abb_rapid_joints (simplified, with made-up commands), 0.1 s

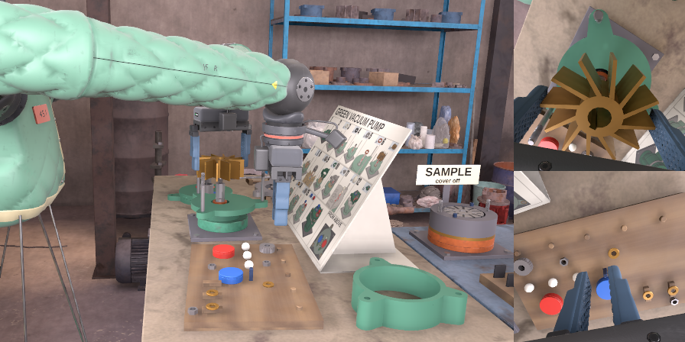R joints -46 106 45 115 99 -83 -142, 649 -500 128, 0 0 -100, -4 -100 0, 20. L joints 97 12 -89 111 -83 90 -150, 566 -189 150, 0 0 -100, 94 35 0, 104. Torso joints 546. Camera 508 -1324 389, 12 97 -22, 99 -11 3
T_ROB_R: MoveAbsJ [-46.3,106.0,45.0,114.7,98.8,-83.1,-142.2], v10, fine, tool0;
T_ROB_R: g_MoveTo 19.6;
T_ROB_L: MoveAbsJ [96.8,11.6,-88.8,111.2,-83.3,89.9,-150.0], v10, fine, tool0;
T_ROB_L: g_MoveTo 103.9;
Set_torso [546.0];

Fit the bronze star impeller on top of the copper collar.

T_ROB_L: MoveAbsJ [96.6,11.5,-89.0,111.2,-83.6,89.8,-150.0], v20, fine, tool0;
T_ROB_L: g_MoveTo 90.0;
